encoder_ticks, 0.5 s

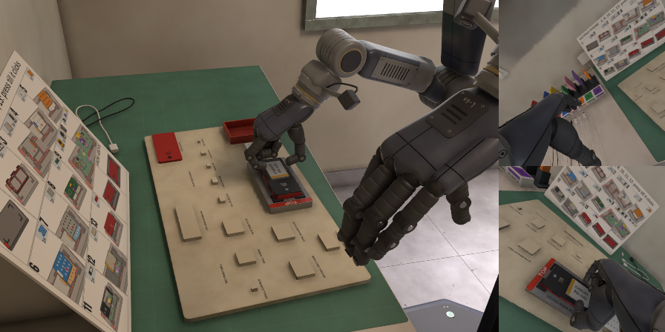R joints 23 2 -31 108 -4 -73 7, 460 -163 842, 1 -1 -100, 100 1 1, 22, tips 16 21 106, 17 73 107, 6 44 74, -10 40 66, -22 39 60. L joints 26 40 -15 114 18 -115 2, 477 260 1049, 0 0 -100, -100 0 0, 96, tips 15 12 123, 21 -106 124, 4 -106 125, -13 -107 122, -28 -104 102. Torso joints 605. Base. Camera 719 571 1350, -23 -81 -54, -96 27 0
2312,2076,1696,3282,2006,1212,2129,22,16,21,106,17,73,107,6,44,74,-10,40,66,-22,39,60,2338,2504,1881,3350,2251,737,2075,96,15,12,123,21,-106,124,4,-106,125,-13,-107,122,-28,-104,102,605,0,0,2048

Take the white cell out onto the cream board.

2313,2067,1698,3266,2003,1236,2126,23,16,21,106,17,73,107,6,44,74,-10,40,66,-21,40,59,2338,2504,1881,3350,2251,737,2075,96,15,12,123,21,-106,124,4,-106,125,-13,-107,122,-28,-104,102,605,0,0,2048
